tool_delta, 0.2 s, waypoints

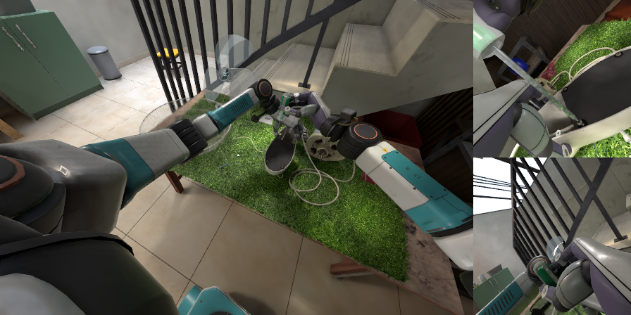R 147 269 439, -93 17 33, 28 -27 92, 15, tips 15 31 121, 21 61 122, 5 60 122, -13 59 119, -27 59 108. L 211 450 486, 24 97 8, -89 18 42, 71, tips 15 -6 123, 21 -96 121, 4 -88 123, -13 -86 120, -28 -88 105. Camera 544, 0 77 64, 100 0 0

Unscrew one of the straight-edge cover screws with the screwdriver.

R499498500482498502485t499527489i500484495m500499499r501495498 L500501501500500500485t502485499i500505501m500507500r500501500l500500500
